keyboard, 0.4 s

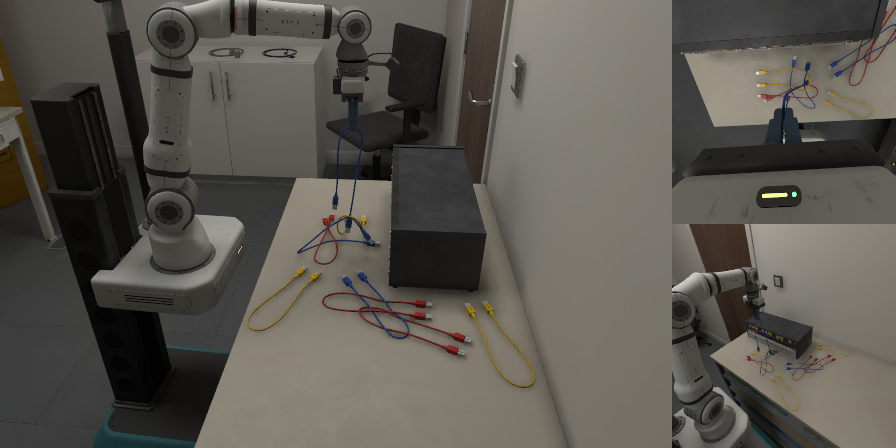R 35 435 1188, 0 100 1, -7 1 -100, 3. Base. Camera 745, -1 51 86, 100 1 0

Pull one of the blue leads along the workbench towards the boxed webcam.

> a9 f34 w15 x3
